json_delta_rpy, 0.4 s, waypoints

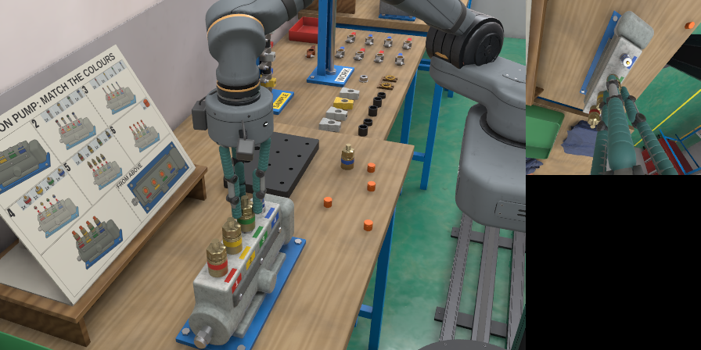R 484 247 942, 0 0 -100, -36 -93 0, 26. Base. Camera 182 950 1512, 30 -78 -56, -94 -34 -3

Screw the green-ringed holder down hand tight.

{"arm": {"position": {"x": -0.8, "y": -0.7, "z": 0.6}, "rotation": {"roll": 0.0, "pitch": 0.0, "yaw": -51.4}, "grip": 0.14}, "base": {"forward": 0.2, "left": 0.1, "turn_left": 0.0}}
